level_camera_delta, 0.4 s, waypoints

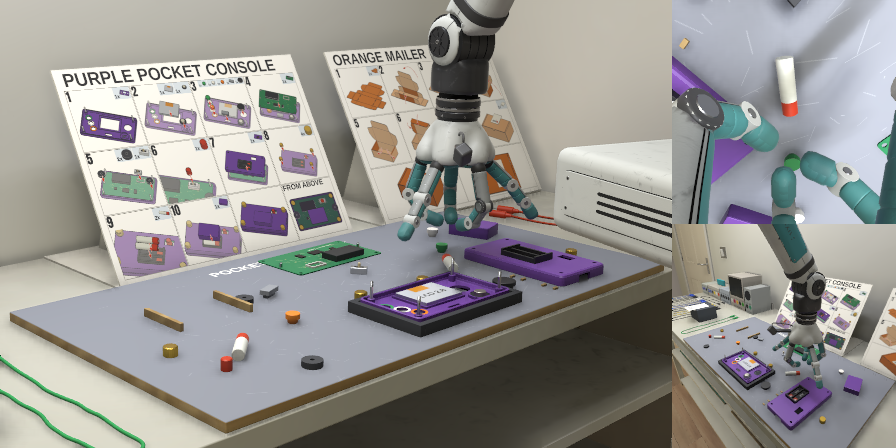R 166 362 1411, 0 100 -1, -57 0 82, 23, tips 0 -20 133, 111 -37 130, 12 16 133, -11 16 133, -113 -36 129. Base. Camera 424, 1 25 97, 100 -2 0

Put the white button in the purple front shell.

R490507609500446500501t500501500i502499499m500500500r500500500l500500500 B500500500
